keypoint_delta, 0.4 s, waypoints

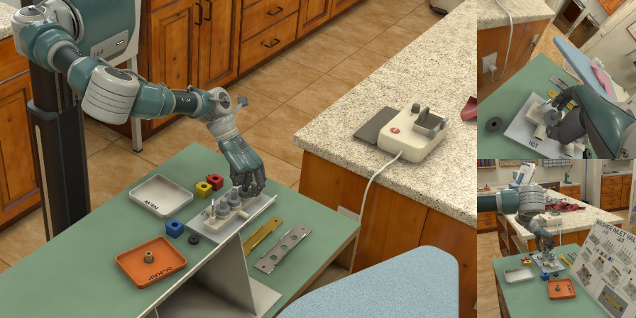R 77 1127 1413, -2 100 -2, 80 0 -60, 38, tips 15 20 124, 24 73 125, 6 73 125, -10 41 62, -21 39 56. Base. Camera 2045, 3 59 80, 100 -5 0

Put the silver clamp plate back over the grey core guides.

R512428481493501506509501494t500495500i499504500m500504500r500500503l500500503 B500500500
